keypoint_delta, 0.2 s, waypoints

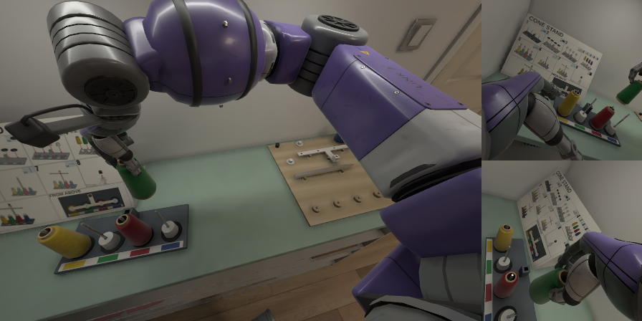R -234 242 222, 0 100 0, -86 0 50, 32, tips 15 20 125, 24 67 125, 6 68 125, -10 43 55. L -462 314 -60, 73 50 47, 55 0 -84, 96, tips 15 12 123, 21 -106 124, 4 -106 125, -13 -107 122. Base. Head -29 46. Camera 490, 0 72 70, 100 0 0

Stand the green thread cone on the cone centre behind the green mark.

R456493471487500512508500488t502519496i499491497m500493498r500500500 L500500500500500501500500501 B500500500 E501500
